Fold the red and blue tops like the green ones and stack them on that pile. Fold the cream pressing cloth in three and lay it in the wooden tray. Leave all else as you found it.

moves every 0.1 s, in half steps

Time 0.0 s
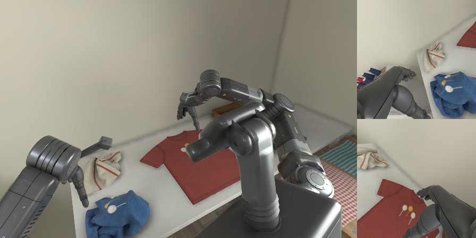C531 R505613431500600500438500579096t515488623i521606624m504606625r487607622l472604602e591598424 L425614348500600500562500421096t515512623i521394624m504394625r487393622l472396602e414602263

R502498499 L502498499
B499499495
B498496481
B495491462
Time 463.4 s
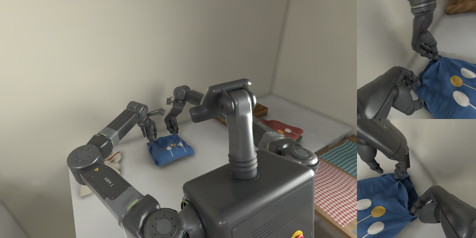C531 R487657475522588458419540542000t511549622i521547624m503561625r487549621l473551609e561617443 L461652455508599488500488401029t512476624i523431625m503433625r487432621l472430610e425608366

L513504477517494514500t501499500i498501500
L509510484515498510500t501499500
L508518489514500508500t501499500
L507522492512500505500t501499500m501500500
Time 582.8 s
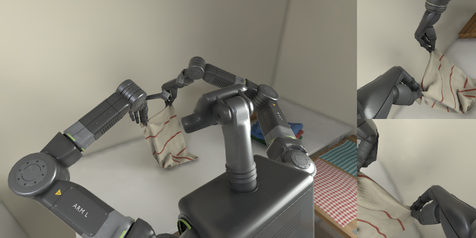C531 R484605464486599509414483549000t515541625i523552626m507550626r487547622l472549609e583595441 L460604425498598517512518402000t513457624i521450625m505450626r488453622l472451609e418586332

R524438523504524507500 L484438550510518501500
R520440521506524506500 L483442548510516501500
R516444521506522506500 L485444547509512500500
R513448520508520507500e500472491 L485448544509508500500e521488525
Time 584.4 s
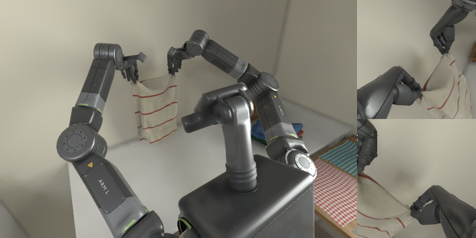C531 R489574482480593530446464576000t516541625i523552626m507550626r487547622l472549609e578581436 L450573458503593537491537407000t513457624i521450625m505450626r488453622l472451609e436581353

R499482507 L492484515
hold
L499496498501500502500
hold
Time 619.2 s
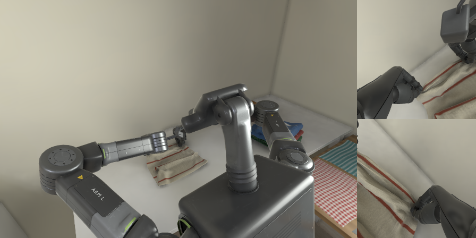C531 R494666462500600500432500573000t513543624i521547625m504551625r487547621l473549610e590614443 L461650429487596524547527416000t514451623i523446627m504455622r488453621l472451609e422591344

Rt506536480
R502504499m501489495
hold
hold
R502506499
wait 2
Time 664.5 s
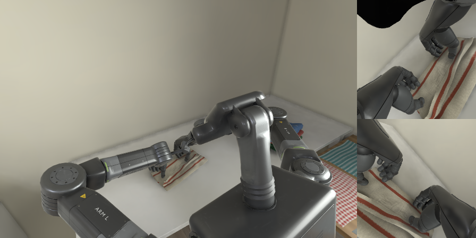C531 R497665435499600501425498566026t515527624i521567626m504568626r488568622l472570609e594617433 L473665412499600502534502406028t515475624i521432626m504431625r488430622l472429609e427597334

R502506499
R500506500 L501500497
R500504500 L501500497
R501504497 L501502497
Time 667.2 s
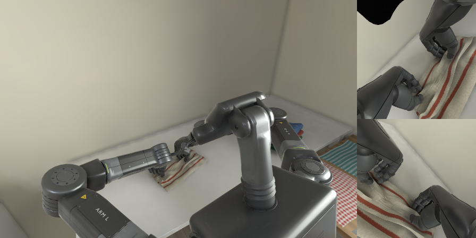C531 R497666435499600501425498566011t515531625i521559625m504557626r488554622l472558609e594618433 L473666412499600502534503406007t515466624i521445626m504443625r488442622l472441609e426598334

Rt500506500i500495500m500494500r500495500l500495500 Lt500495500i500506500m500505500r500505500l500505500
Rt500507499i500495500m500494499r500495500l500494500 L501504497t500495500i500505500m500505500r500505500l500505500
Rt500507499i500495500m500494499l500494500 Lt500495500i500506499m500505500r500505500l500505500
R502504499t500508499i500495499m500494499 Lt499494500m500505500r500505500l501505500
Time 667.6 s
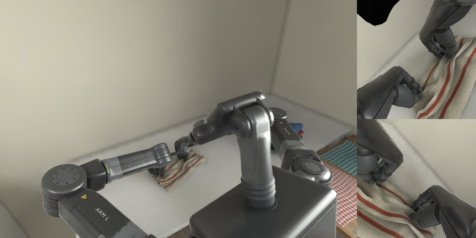C531 R497666435499600501425498566003t515535625i521554626m504552626r487549622l472552610e594618433 L473666412499600502535503406000t515463625i521448626m504448625r487448622l472446609e427598334

Rt500502499i500494499 Li500503499m500505500r500505500l501504500
Lt501484494i498511496m500504498
Rt500505499i500496499m500498499 L500504496t503470486i497518492m501508495
Rt502519495i499494497m501496498 Lt505460478i497523488m501511493
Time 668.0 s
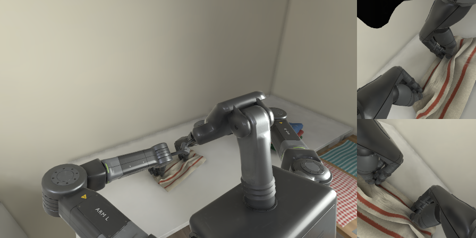C531 R497666435499600501425498566000t515534625i521550625m504548626r488547622l472549609e594618433 L473666412499600502534502406000t515462625i521450626m504451625r487453622l473451609e427598334

Rt504532488i498488494m501493496 Lt505460479m501510495
Rt505540480i498482491m501489494
hold
L499502498
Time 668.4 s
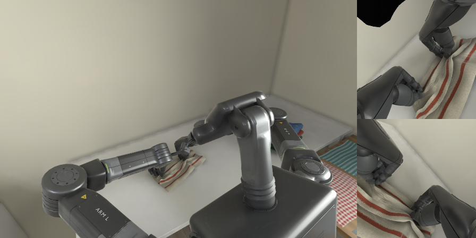C531 R497666435499600501425498566000t515538625i520551625m505550626r488547622l472549609e594618433 L473666412499600502534502406000t515461625i522449626m503452625r487453622l473451609e427598334

R502506499
L499504498
Ri499481490
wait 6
R502500499500502500500 L499498498
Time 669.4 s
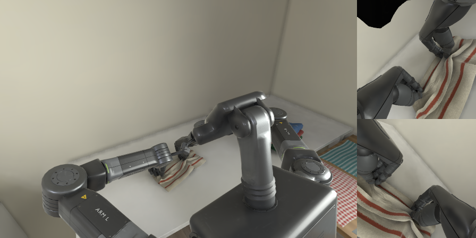C531 R497666435499600501425498566000t515538625i521551625m506550626r488547622l472549609e594618433 L473666412499600502534502406000t515460625i522449626m502452625r487453622l473451609e427599334

R502496499 L499494498
R502490499 L499488498497500499500
R501484497 L501480497
R501478497 L501476497
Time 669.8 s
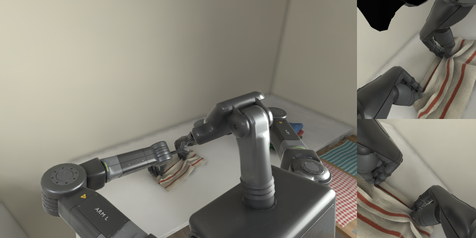C531 R497665436499600501425498567000t515538625i521551625m506550626r488547622l472549609e594617433 L473665412500600501534501406000t515460625i522449626m502452625r487453622l473451609e427598334

R501474497 L501474497
R503474496 L503476496
R504476495 L503476494
R505478493 L505478493
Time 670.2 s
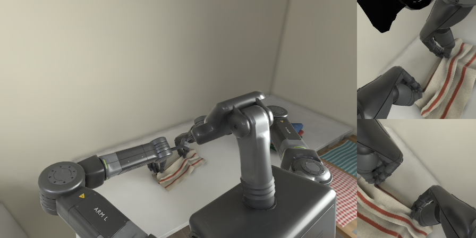C531 R497660435499600501425498567000t515538625i521551625m506550626r488547622l472549609e595615433 L473660412500600501534501406000t515460625i522449626m502452625r487453622l473451609e427595333

R504480491 L505478493
R503482494 L503482494
R503486494 L503486494e504488498
R503490496 L502492495
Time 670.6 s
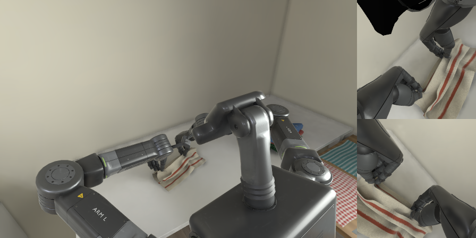C531 R498657434498600501425498567000t515538625i521551625m506550626r488547622l472549609e595614433 L474657411499600501534501406000t515460625i522449626m502452625r487453622l473451609e427593332

hold
hold
hold
hold
R503494496 L503492496
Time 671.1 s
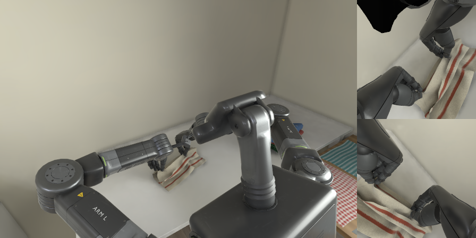C531 R498657434499600501425498567000t515538625i521551625m506550626r488547622l472549609e595614433 L474657411500600501534501406000t515460625i522449626m502452625r487453622l473451609e427593332

R503488494 L504486495
R503482494 L505482493
R504478491 L505480493
R504474491 L504478491
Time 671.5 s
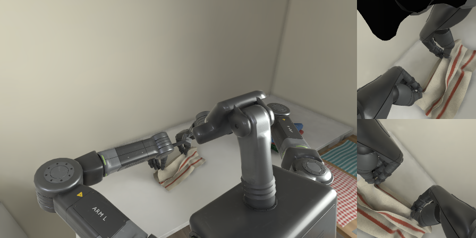C531 R499654433499600501425498567000t515538625i521551625m506550626r488547622l472549609e596613433 L475654410499600501534501406000t515460625i522449626m502452625r487453622l473451609e427591332

R506474490499500498500 L506474490
R505476493 L507474492
R505478493 L507476492
R503480494 L505482493
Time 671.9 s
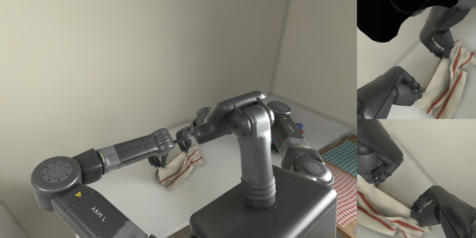C531 R500650432499600501425499567000t515538625i521551625m506550626r488547622l472549609e596610433 L476650409499600501534501406000t515460625i522449626m502452625r487453622l473451609e428589331

R503482494 L503484494502500499500
R502488495
hold
hold
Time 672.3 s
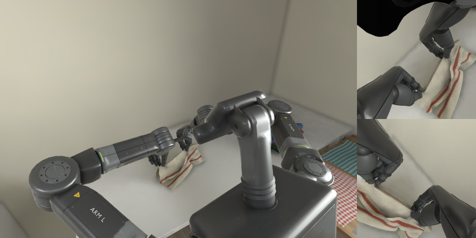C531 R500648431499600501425499567000t515538625i521551625m506550626r488547622l472549609e596609433 L477648408500600502534502406000t515460625i522449626m502452625r487453622l473451609e427588330

hold
R503496496502500504500 L503496496504500503500
R505492493507500508500e512496498 L504496495506500503500
R507488492510502510500 L503494494509500504500
R508486489511500512500 L503494494509500504500
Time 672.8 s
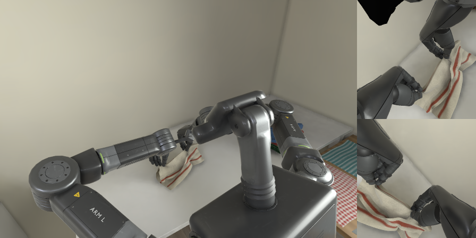C531 R501647431496600503426495567000t515538625i521551625m506550626r488547622l472549609e598609432 L477647408498600504534505406000t515460625i522449626m502452625r487453622l473451609e427588330

R508486489512500514500i498481491 L503494494512500505500
R509486488513500516500 L505494493512500505500e500494496
R509484488515500515500 L504494491514500504500
R508484486515500515500 L504494491514500504500
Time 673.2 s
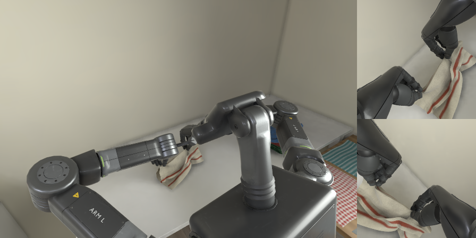C531 R502644429486598513427481566000t515538625i521551625m506550626r488547622l472549609e602610432 L478646407495599513534514407000t515460625i522449626m502452625r487453622l473451609e427587329

R509484488513500516500 L504494491514500504500
R508488489512500514500 L505494493512500505500
R507488492510500510500 L505496493509500504500
R504490491509500509500 L503496494506500503500
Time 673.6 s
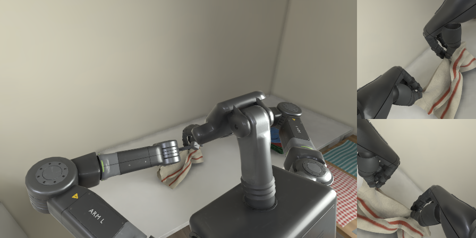C531 R503642428477595520429470564000t515538625i521551625m506550626r488547622l472549609e605612431 L478645406492598520533522408000t515460625i522449626m502452625r487453622l473451609e427587328

R503492494 L501498497505500502500
L499498498
hold
L501498497
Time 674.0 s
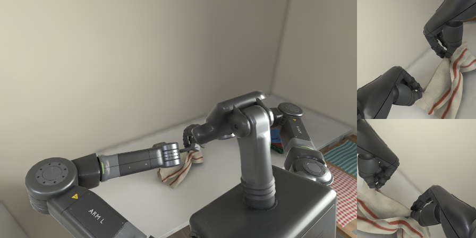C531 R503641427475594523430466563000t515538625i521551625m506550626r488547622l472549609e606612431 L478645406491597523533525409000t515460625i522449626m502452625r487453622l473451609e427588328

hold
R501498497
hold
R498504501497500499500 L498500501497500499500
R494508506495500496500 L496504502495500498500
R491512509493500492500 L493506504494498497500
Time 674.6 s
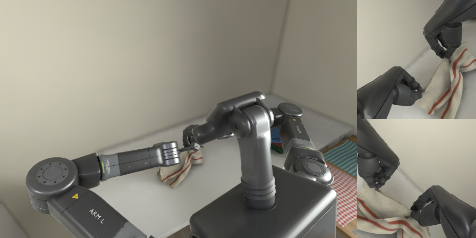C531 R503642428476595521430468563000t515538625i521551625m506550626r488547622l472549609e606612431 L478646406492597521533523409000t515460625i522449626m502452625r487453622l473451609e427588328

R491512509493500492500e485494501 L494506506494498497500
R490514507493500490500e486494503 L492508507494500497500
R490514510493500490500e483496502 L492508507492500498500
R488518511490500490500e481500503 L490512507492500498500
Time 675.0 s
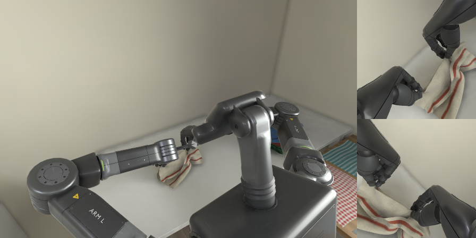C531 R501646430483597516428476565000t515538625i521551625m506550626r488547622l472549609e603611432 L477648408494599516534517408000t515460625i522449626m502452625r487453622l473451609e427589329

R488520511490500490500 L491514509491500496500
R487524514490500490500 L490518510491500496500
R486524517492500489500 L489518513491500496500
R486526517492500489500 L489520513492500498500
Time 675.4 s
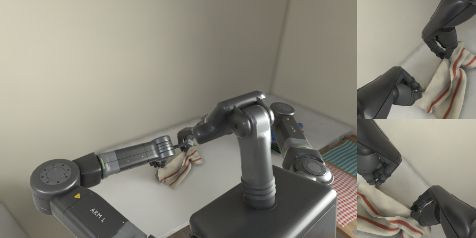C531 R499651433490599509426487566000t515538625i521551625m506550626r488547622l472549609e599612432 L475652410497599510535510407000t515460625i522449626m502452625r487453622l473451609e427591330

R487526514493500490500 L487522514492500498500
R487526514493500492500 L487524514492500498500e504510512
R486526512493500492500 L489524513494500497500
R490524510493500492500 L491522512495500498500
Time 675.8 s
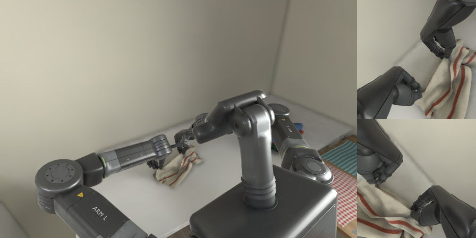C531 R496656436496600504426494567000t515538625i521551625m506550626r488547622l472549609e595613433 L473657413498600504535505406000t515460625i522449626m502452625r487453622l473451609e427593332

R491526509494500494500 L490524510495500498500
R493522508 L491522509
R493520508499500498500 L492518507497500499500
R494518506499500498500 L496516505497500499500
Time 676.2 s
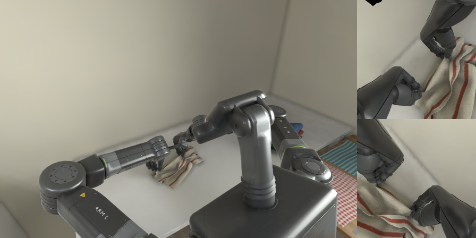C531 R495661437498600502425498567000t515538625i521551625m506550626r488547622l472549609e593615433 L471661415499600502535502406000t515460625i522449626m502452625r487453622l473451609e427595333

R496518505 L495516503
R496516505497500499500 L495516503499500498500
R496512502499500498500 L496512502499500498500
R498508501 L498506501
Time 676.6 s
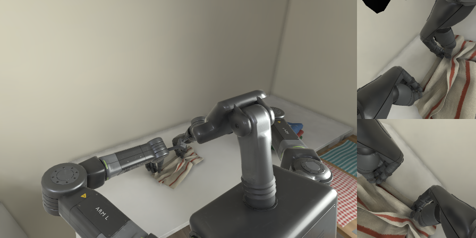C531 R494665438500600500425499567000t515538625i521551625m506550626r488547622l472549609e592617433 L470665416500600500534500406000t515460625i522449626m502452625r487453622l473451609e427598334

hold
hold
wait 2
L499500498
hold
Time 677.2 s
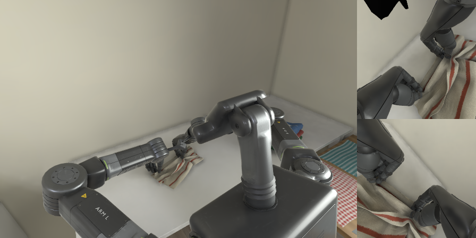C531 R494665439500600501425499567000t515538625i521551625m506550626r488547622l472549609e592617433 L470665416500600500535500406000t515460625i522449626m502452625r487453622l473451609e427598334

R501500497
R501502497
hold
hold
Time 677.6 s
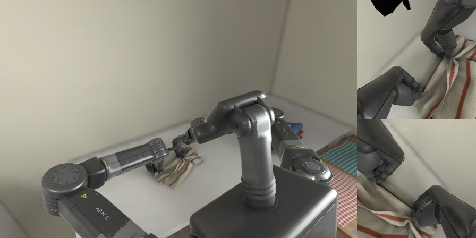C531 R494666438500600501425499567000t515538625i521551625m506550626r488547622l472549609e592618433 L470665416500600500535500406000t515460625i522449626m502452625r487453622l473451609e427598334

R500500500
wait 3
R501498497
hold
hold
R501500497
L501500497
R499502498
